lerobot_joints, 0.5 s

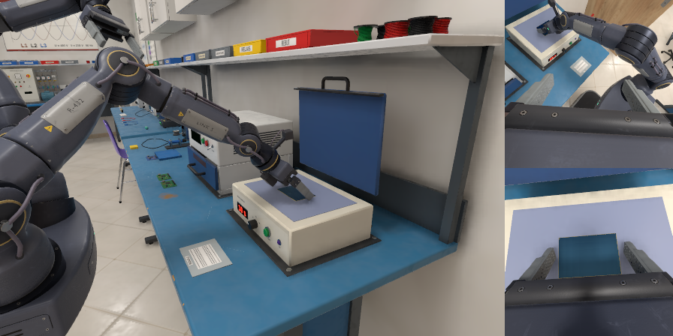R joints -44 73 -56 75 61 18 154, 710 -61 920, 68 1 -74, 1 -100 0, 109. L joints -23 -18 -16 89 17 88 138, 325 202 1314, 28 -68 -68, -79 -57 24, 110. Torso joints 525. Camera 256 -719 1254, 41 85 -32, 89 -44 -3
{"right_j1.pos": -43.9, "right_j2.pos": 73.3, "right_j3.pos": -56.3, "right_j4.pos": 74.7, "right_j5.pos": 60.5, "right_j6.pos": 17.9, "right_j7.pos": 154.0, "right_grip.pos": 99, "left_j1.pos": -23.1, "left_j2.pos": -17.7, "left_j3.pos": -16.0, "left_j4.pos": 89.1, "left_j5.pos": 16.8, "left_j6.pos": 87.7, "left_j7.pos": 137.7, "left_grip.pos": 100, "t1.pos": 525.3}

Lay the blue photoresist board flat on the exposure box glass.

{"right_j1.pos": -46.7, "right_j2.pos": 72.6, "right_j3.pos": -59.7, "right_j4.pos": 75.3, "right_j5.pos": 58.4, "right_j6.pos": 19.8, "right_j7.pos": 155.2, "right_grip.pos": 100, "left_j1.pos": -23.1, "left_j2.pos": -17.7, "left_j3.pos": -16.0, "left_j4.pos": 89.1, "left_j5.pos": 16.8, "left_j6.pos": 87.7, "left_j7.pos": 137.7, "left_grip.pos": 100, "t1.pos": 525.2}
